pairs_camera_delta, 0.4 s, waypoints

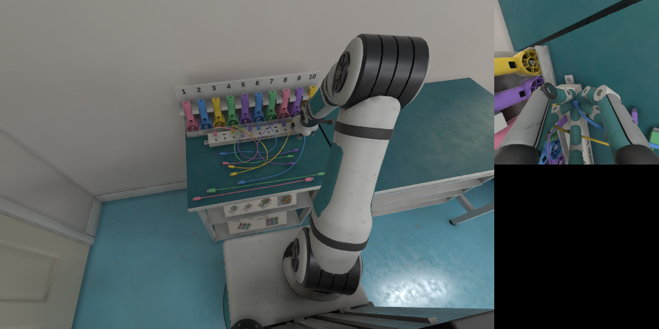R 253 -166 956, 10 6 99, -81 59 5, 12, tips 0 -16 144, 12 -3 142, 7 10 142, -10 10 143, -12 -4 143. Base. Head -10 56. Camera 756, 0 -56 -83

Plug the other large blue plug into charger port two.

position x=-1 y=+2 z=+1 rotation rx=-23.8 ry=+0.4 rz=+6.0 grip=-12 thumb thumb_x=+0 thumb_y=+7 thumb_z=-4 index index_x=-7 index_y=+2 index_z=-4 middle middle_x=-4 middle_y=-6 middle_z=-3 ring ring_x=+7 ring_y=-6 ring_z=-5 little little_x=+8 little_y=+3 little_z=-4 | base forward=+0 left=-1 turn_left=+0.0
